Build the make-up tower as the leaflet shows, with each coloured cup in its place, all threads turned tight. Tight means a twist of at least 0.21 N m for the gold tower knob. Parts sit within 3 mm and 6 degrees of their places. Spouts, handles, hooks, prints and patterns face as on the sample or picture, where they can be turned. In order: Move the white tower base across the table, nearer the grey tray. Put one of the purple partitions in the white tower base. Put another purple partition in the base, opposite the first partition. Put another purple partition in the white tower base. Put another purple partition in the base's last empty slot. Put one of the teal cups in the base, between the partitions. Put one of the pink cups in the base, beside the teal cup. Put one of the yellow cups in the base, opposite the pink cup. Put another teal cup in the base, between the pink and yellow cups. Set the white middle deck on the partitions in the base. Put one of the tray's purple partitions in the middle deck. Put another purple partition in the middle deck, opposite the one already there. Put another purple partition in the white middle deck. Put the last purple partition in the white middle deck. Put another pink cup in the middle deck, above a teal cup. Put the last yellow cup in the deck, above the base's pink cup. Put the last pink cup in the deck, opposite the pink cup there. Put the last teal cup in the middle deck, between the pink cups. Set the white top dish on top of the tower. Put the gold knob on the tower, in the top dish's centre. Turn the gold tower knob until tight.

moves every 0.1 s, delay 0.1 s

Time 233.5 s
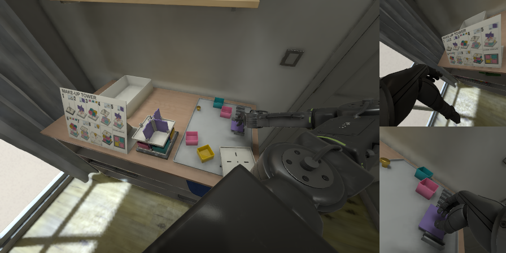C549 R575646379491598518534486593014t512526604i520553605m506552605r492534556l482533550e609561302 L381575279500600500561500421080t513510603i518411604m503410605r489410602l476412586e395515187 E462549

R500501499i500495500m500494500
Rt500504500i500495500m500494500
Rt500504500i500495500m500494500
R500497499t500504500i500495500
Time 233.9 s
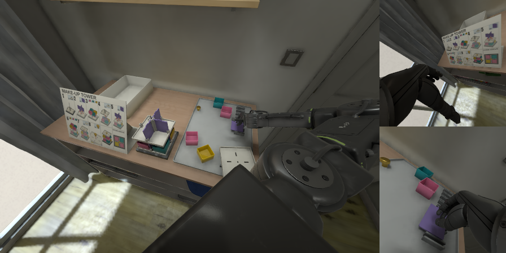C549 R575646379491598518534486593002t513531604i520547606m506545606r492534556l482533550e609561302 L381575279500600500561500421080t513510603i518411604m503410605r489410602l476412586e395515187 E462549

R500489499t500504500i500496500
R500480499t500505498i499497499m499496498
R500471498t502520491i497490495m499490494r500500498l500500498
R496466499t505534479i495482490m498483488
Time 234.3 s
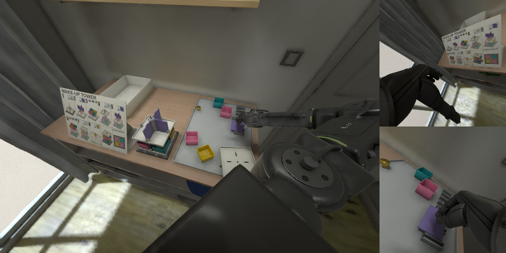C549 R575643379491598518534486593000t513535604i520542605m505542605r492534556l482533550e610560299 L381575279500600500561500421080t513510603i518411604m503410605r489410602l476412586e395515186 E462549

R482466501500498500500t504528485i496486493m498487491r500500497l501500498
R466467505500496500500t502518492i498490496m498492495l501501498
R451469508500494500500t501507497i499496499m499497499r500500498
R442468511501493501500t500498500i499500500m499501501r500500498l500500498
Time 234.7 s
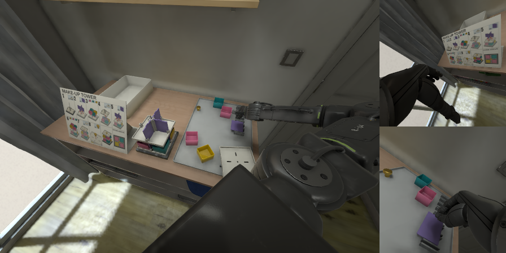C549 R569632380491598518531486594000t514540603i521541605m506540604r492534553l483533547e610559300 L381575280500600500561500421080t513510603i518411604m503410605r489410602l476412586e395515187 E462549

R438468511501491501500i499500500r500500498l500500498
R437468511501489501500m499500500r500500498
R437468511501488501500r499501498l500501499
R436468511501487501500r499501499
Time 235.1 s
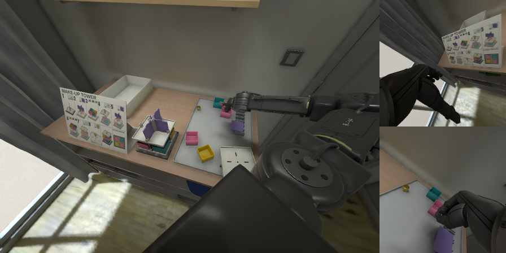C549 R549622384488598517522485596000t513536603i521543606m504541605r492534551l482533545e605559309 L381575279500600500561500421080t513510603i518411604m503410605r489410602l476412586e395515186 E462549

R436468511500487501500i499498499l500500501
R436468510500487501500r500500501
R436467509500487501500
R436467508501487501500
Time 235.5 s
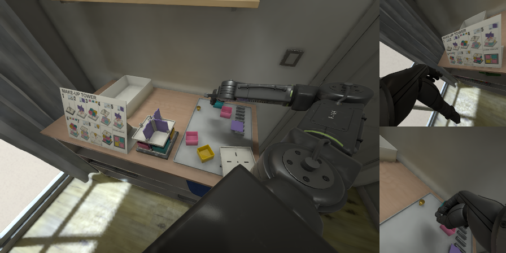C549 R529612388485598515508486599000t513536603i521542605m504541605r491535550l482534546e596559320 L381575279500600500561500421080t513510603i518411604m503410605r489410602l476412586e395515186 E462549

R436467507501487501500
R436467505501488501500e461491531 Le500499501
R435467503501489501500e459488529
R435468501501491501500m501499500e455487528
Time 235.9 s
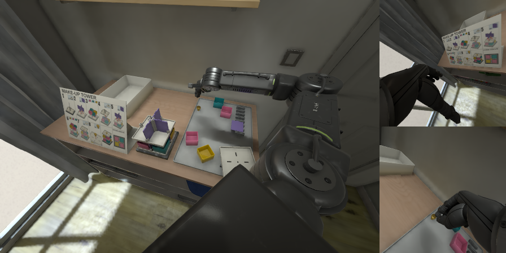C549 R508602390482598514494485599000t513536603i521542605m504541605r492535551l482534546e584557330 L381575279500600500561500421080t513510603i518411604m503410605r489410602l476412586e395515186 E462549

R435470497501492501500t500502499e452487526
R434471494m501499499
R434473489m500499499
R434476484500501501500
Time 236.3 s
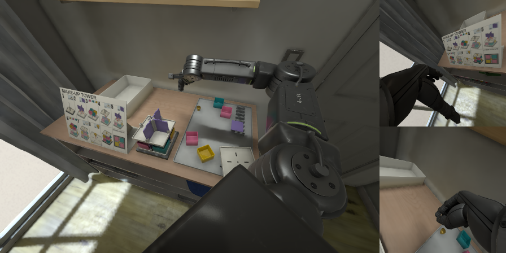C549 R486593390481597513486485598000t513536603i521542605m505541605r492535551l482534546e569553338 L381575279500600500561500421080t513510603i518411604m503410605r489410602l476412586e395515186 E462549

R434480477500505501500e438484515
R435485471500509501500e433474510
R438493464500513500500i499498500e431464503
R442498458501516500500e426460496
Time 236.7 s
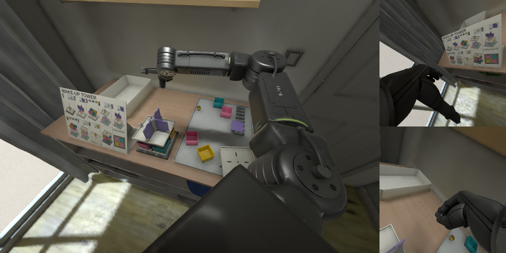C549 R465587383481597513492485599000t513536603i521542605m505541605r492535551l482534546e548545342 L381575279500600500561500421080t513510603i518411604m503410605r489410602l476412586e395515186 E462549

R449504456501518500500e425458488
R457508457501519500500i499497499e427458480
R468510463500517500500e437464477
R478510470500514500500e449472477
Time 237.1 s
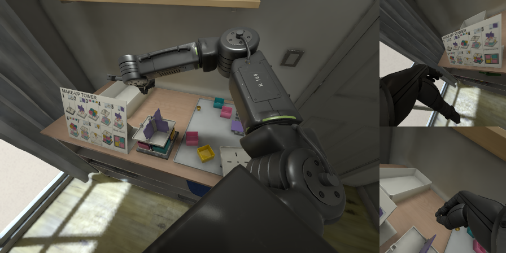C549 R449589370484597517511485598000t513536603i520542606m505541605r492535551l482534546e526532337 L381575279500600500561500421080t513510603i518411604m503410605r489410602l476412586e396515186 E462549

R486508478500510500500e463481481
R492506484500507500500e473488486
R496503491500504500500e484494491
hold
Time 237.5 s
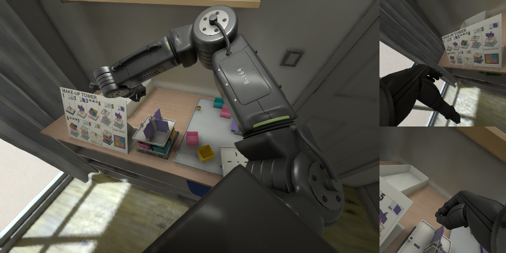C549 R443591363486597519523485596000t513536603i520542606m505541605r492535551l482534546e516527332 L381575279500600500561500421080t513510603i518411604m503410605r489410602l476412586e396515186 E462549

R501500498500501500500
hold
hold
hold
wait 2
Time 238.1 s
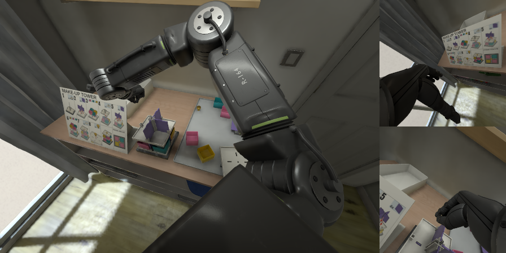C549 R443592362487597519524484596000t513536603i520542606m505541605r492535551l482534546e515526332 L381575279500600500561500421080t513510603i518411604m503410605r489410602l476412586e396515186 E462549

R502500500
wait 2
Rt500501500i499500500
Rt499492502i501511502m499495494
Rt499476503i500526503m499490479r500500501l500500501
Rt499466502i496539500m500493466r500500502
Rt500464499i495538497m501499467l500500502
Rt501473498i494526496m501504480r500500502l500500502
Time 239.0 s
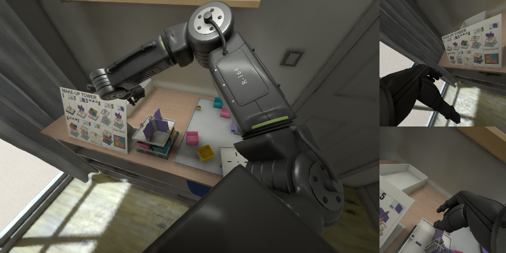C549 R443592362487597519524484596026t512511606i519569609m504531578r492534552l482534547e515526332 L381575279500600500561500421080t513510603i518411604m503410605r489410602l476412586e396515186 E462549

Ri495514496
Rt500492498m500502497r500500502l500500501
Rm500502497l500500501
hold
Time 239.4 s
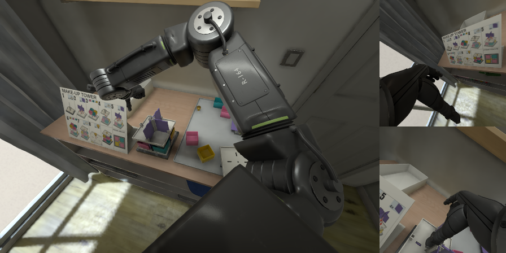C549 R443592362487597519524485596059t513491604i513588604m505536564r492534554l482534549e515526332 L381575279500600500561500421080t513510603i518411604m503410605r489410602l476412586e396515186 E462549

R506501502500498500500r500499501
R514503506499495500500e513496503
R523505517498490500500e527497508
R531505529497485499500e541500512
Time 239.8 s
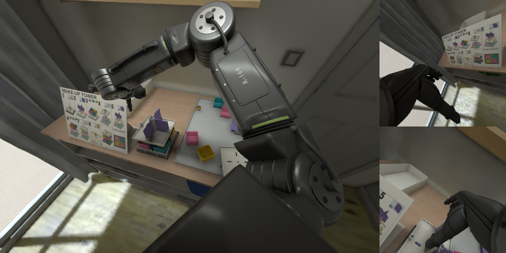C549 R445592363486597518521485597061t513489603i513589604m505537562r492534555l482534549e519525333 L381575279500600500561500421080t513510603i518411604m503410605r489410602l476412586e396515186 E462549

R537505542497481499500l501499501
R541504551497478498500e560520519
R543503555497477498500e564533519
R545504557498477498500e561537515
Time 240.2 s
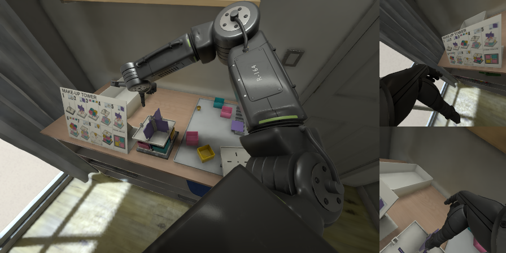C549 R456594376485598511500489599061t513489603i513589604m505537562r492533555l482533550e537530338 L381575279500600500561500421080t513510603i518411604m503410605r489410602l476412586e396515186 E462549

R547506557498477498500
R549508554499477498500
R551512551500476498500
R552515547500476498500
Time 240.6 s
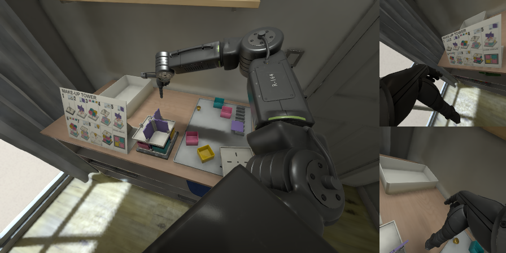C549 R470597394485599504474492596061t513489603i513589604m505537562r492533556l482533550e553540340 L381575279500600500561500421080t513510603i518411604m503410605r489410602l476412586e395515186 E462549

R554520543501477497500
R556524538501477497500e523523498
R557528531501478497500e520524498
R558531525502478497500e520528497
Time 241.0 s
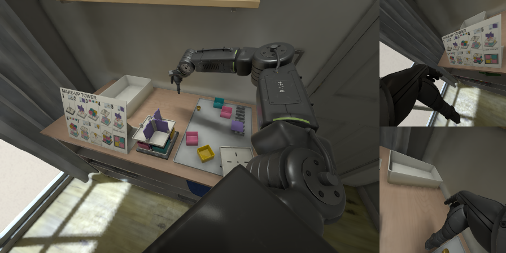C549 R487603408487599500450494586061t513489603i513589604m505537562r492533556l482533550e562548339 L381575279500600500561500421080t513510603i518411604m503410605r489410602l476412586e395515186 E462549

R558534518502478497500e518528496
R559537511502479497500
R559539505502480497500
R559540499502481497500
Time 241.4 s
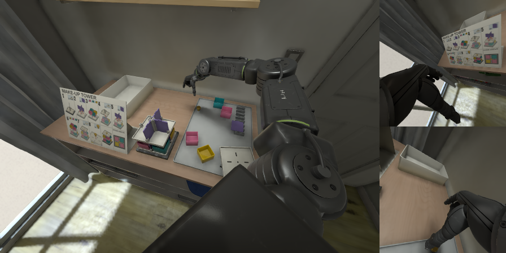C549 R506615414491600498431495572061t513489603i513589604m505537562r492533556l482533550e568557338 L381575279500600500561500421080t513510603i518411604m503410605r489410602l476412586e395515186 E462549

R559540494502482497500
R558539489501484498500
R559538485501485498500
R559536483501487498500
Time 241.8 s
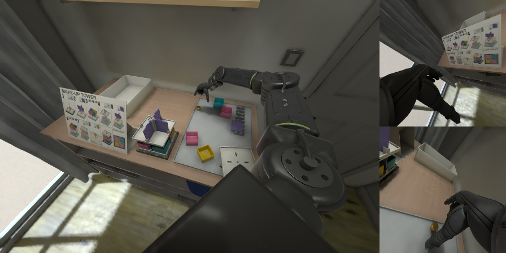C549 R525628412494600498418496558061t513489603i513589604m505537562r492533556l482533550e575564335 L381575279500600500561500421080t513510603i518411604m503410605r489410602l476412586e395515186 E462549

R559534481502488497500
R560532479501489497500
R561530477501490498500
R561528476501491498500
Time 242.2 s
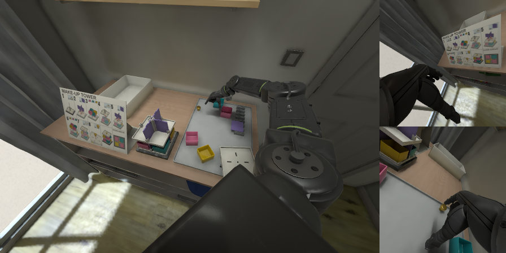C549 R544640406497600499411498546061t513489603i513589604m505537562r492533556l482533550e581569331 L381575279500600500561500421080t513510603i518411604m503410605r489410602l476412586e395515186 E462549

R562525476501492498500
R563523476501493498500e513512489
R560519478500494499500e509516488
R553516480500495499500e506518491
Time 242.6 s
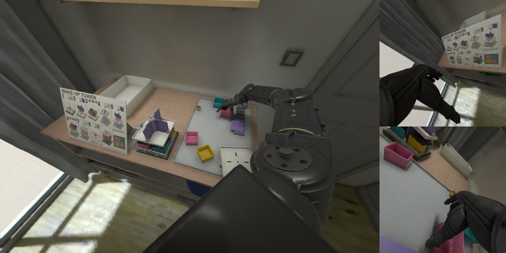C549 R565648399498600500407499538061t513489603i513589604m505537562r492533556l482533550e586572327 L381575279500600500561500421080t513510603i518411604m503410605r489410602l476412586e395515186 E462549

R544512483e504515493
R534509486500498499500e502512495
R525506490e499510497
R518504492500499499500e499508498
